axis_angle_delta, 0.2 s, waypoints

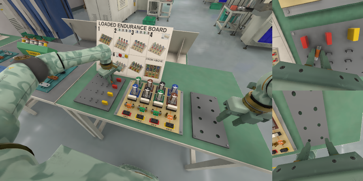R 418 -284 103, 0 0 -100, 0 -100 0, 49. L 560 326 19, 0 0 -100, -92 39 0, 19. Base. Head 17 50. Camera 146 23 495, 62 19 -76, 29 -96 0

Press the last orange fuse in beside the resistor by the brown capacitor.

right position: 0.0 0.0 0.0
left position: 0.0 0.0 1.5; rotation: -0.04 -0.30 -0.95 0.5; gripper: 0.0
base: 0.0 0.0 0.0
